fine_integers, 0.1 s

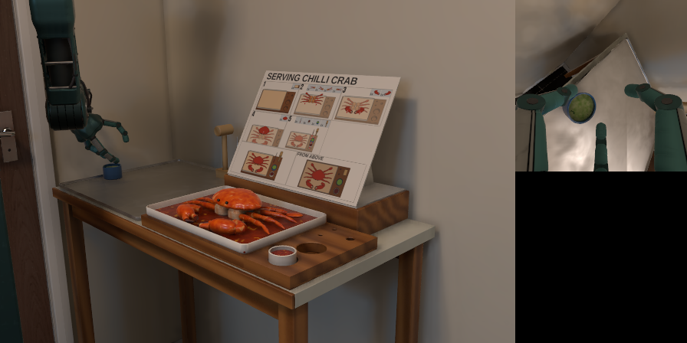R 289 433 89, 66 10 -74, 49 -80 33, 81, tips 0 -49 152, 42 25 152, -42 24 153. Base. Camera -120 -1235 434, 47 85 -25, 87 -49 -2
28851,43264,8859,26576,9220,10680,8133,0,-4894,15237,4244,2451,15233,-4238,2447,15260,0,0,0

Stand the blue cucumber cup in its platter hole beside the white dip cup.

28852,43241,6951,26587,9228,10691,8141,0,-4916,15240,4269,2476,15236,-4237,2429,15263,1,0,-1
